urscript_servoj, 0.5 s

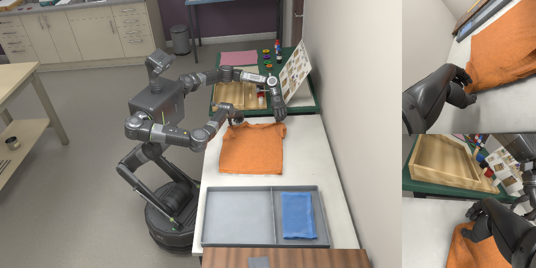R joints 79 -20 -91 75 71 -50 15, 288 334 42, -14 7 -99, 11 99 5, 30, tips 15 25 124, 21 69 126, 4 69 125, -12 70 122, -28 72 109. L joints 59 71 -56 68 125 -63 -72, 519 462 47, 12 -15 -98, -60 77 -20, 30, tips 15 -24 124, 21 -69 125, 4 -70 125, -12 -70 121, -28 -72 109. Torso joints 226. Base. Camera 1165 -1134 1305, -49 62 -61, 84 53 -13
servoj([1.3730, -0.3554, -1.5900, 1.3097, 1.2476, -0.8693, 0.2613]) # right
rq_move(176) # right
set_thumb([0.015, 0.025, 0.124]) # right
set_index([0.021, 0.069, 0.126]) # right
set_middle([0.004, 0.069, 0.125]) # right
set_ring([-0.012, 0.070, 0.122]) # right
set_little([-0.028, 0.072, 0.109]) # right
servoj([1.0215, 1.2326, -0.9693, 1.1790, 2.1863, -1.0927, -1.2629]) # left
rq_move(174) # left
set_thumb([0.015, -0.024, 0.124]) # left
set_index([0.021, -0.069, 0.125]) # left
set_middle([0.004, -0.070, 0.125]) # left
set_ring([-0.012, -0.070, 0.121]) # left
set_little([-0.028, -0.072, 0.109]) # left
set_torso([0.226])
set_base([0.000, 0.000, 0.0000])

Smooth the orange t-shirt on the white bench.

servoj([1.4195, -0.3645, -1.5368, 1.3329, 1.2499, -0.9243, 0.3434]) # right
set_thumb([0.015, 0.024, 0.124]) # right
servoj([1.0789, 1.2724, -0.9715, 1.2137, 2.1141, -1.1344, -1.1549]) # left
set_middle([0.004, -0.069, 0.125]) # left
set_base([0.000, 0.000, 0.0002])
